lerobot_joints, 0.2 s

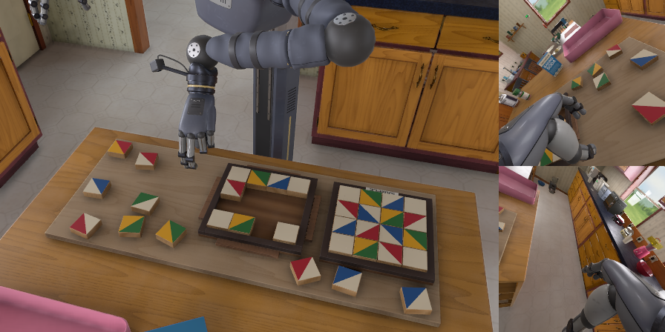R joints 102 49 -79 124 72 -92 73, 484 -158 263, 0 0 -100, 100 0 0, 96, tips 15 -12 123, 21 106 124, 4 106 125, -13 107 122, -28 104 102. L joints 99 65 -115 132 47 -88 111, 448 308 77, -1 2 -100, -77 -63 0, 54, tips 15 -12 125, 24 -81 125, 7 -81 125, -10 -40 66, -22 -39 59. Torso joints 756. Base. Camera 873 974 754, -49 -55 -68, -75 67 0
{"right_j1.pos": 101.8, "right_j2.pos": 49.4, "right_j3.pos": -79.3, "right_j4.pos": 124.1, "right_j5.pos": 71.7, "right_j6.pos": -91.9, "right_j7.pos": 72.9, "right_grip.pos": 100, "right_thumb_x.pos": 14.9, "right_thumb_y.pos": -12.0, "right_thumb_z.pos": 123.1, "right_index_x.pos": 21.1, "right_index_y.pos": 105.6, "right_index_z.pos": 124.2, "right_middle_x.pos": 3.9, "right_middle_y.pos": 106.3, "right_middle_z.pos": 125.3, "right_ring_x.pos": -12.5, "right_ring_y.pos": 106.7, "right_ring_z.pos": 121.6, "right_little_x.pos": -28.2, "right_little_y.pos": 104.3, "right_little_z.pos": 102.2, "left_j1.pos": 99.5, "left_j2.pos": 65.2, "left_j3.pos": -115.3, "left_j4.pos": 131.8, "left_j5.pos": 46.7, "left_j6.pos": -88.3, "left_j7.pos": 110.9, "left_grip.pos": 57, "left_thumb_x.pos": 15.0, "left_thumb_y.pos": -11.9, "left_thumb_z.pos": 124.7, "left_index_x.pos": 24.2, "left_index_y.pos": -81.3, "left_index_z.pos": 125.5, "left_middle_x.pos": 6.7, "left_middle_y.pos": -81.4, "left_middle_z.pos": 125.5, "left_ring_x.pos": -10.0, "left_ring_y.pos": -40.4, "left_ring_z.pos": 65.7, "left_little_x.pos": -21.5, "left_little_y.pos": -39.0, "left_little_z.pos": 59.4, "t1.pos": 755.5, "forward.pos": 0.0, "left.pos": 0.0, "turn_left.pos": 0.0}

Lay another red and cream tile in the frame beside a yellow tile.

{"right_j1.pos": 101.8, "right_j2.pos": 49.4, "right_j3.pos": -79.3, "right_j4.pos": 124.1, "right_j5.pos": 71.7, "right_j6.pos": -91.8, "right_j7.pos": 72.9, "right_grip.pos": 100, "right_thumb_x.pos": 14.9, "right_thumb_y.pos": -12.0, "right_thumb_z.pos": 123.1, "right_index_x.pos": 21.1, "right_index_y.pos": 105.6, "right_index_z.pos": 124.2, "right_middle_x.pos": 3.9, "right_middle_y.pos": 106.3, "right_middle_z.pos": 125.3, "right_ring_x.pos": -12.6, "right_ring_y.pos": 106.7, "right_ring_z.pos": 121.6, "right_little_x.pos": -28.2, "right_little_y.pos": 104.3, "right_little_z.pos": 102.2, "left_j1.pos": 97.0, "left_j2.pos": 53.9, "left_j3.pos": -111.8, "left_j4.pos": 125.9, "left_j5.pos": 50.3, "left_j6.pos": -91.3, "left_j7.pos": 116.8, "left_grip.pos": 57, "left_thumb_x.pos": 15.1, "left_thumb_y.pos": -11.3, "left_thumb_z.pos": 124.7, "left_index_x.pos": 24.1, "left_index_y.pos": -81.5, "left_index_z.pos": 125.5, "left_middle_x.pos": 6.7, "left_middle_y.pos": -81.5, "left_middle_z.pos": 125.5, "left_ring_x.pos": -10.0, "left_ring_y.pos": -40.4, "left_ring_z.pos": 65.4, "left_little_x.pos": -21.3, "left_little_y.pos": -39.1, "left_little_z.pos": 59.5, "t1.pos": 755.7, "forward.pos": 0.0, "left.pos": 0.0, "turn_left.pos": 0.0}
